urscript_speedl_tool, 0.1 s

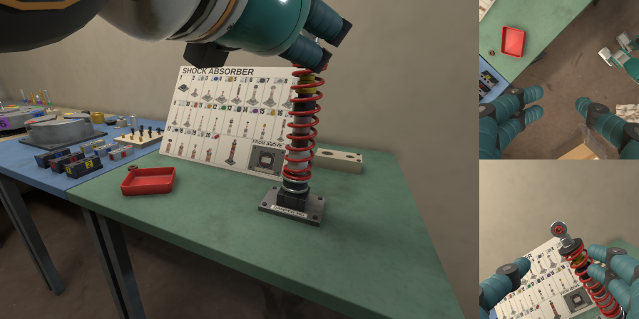R 47 -40 264, 44 -1 90, 78 49 -38, 60, tips 0 -39 145, 12 38 147, -12 38 147. L -182 -115 225, -6 99 11, 31 13 -94, 33, tips 0 26 145, 12 -24 146, -12 -24 146. Base. Head 25 24. Camera 279, 0 40 91, 100 0 0

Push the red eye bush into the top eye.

halt
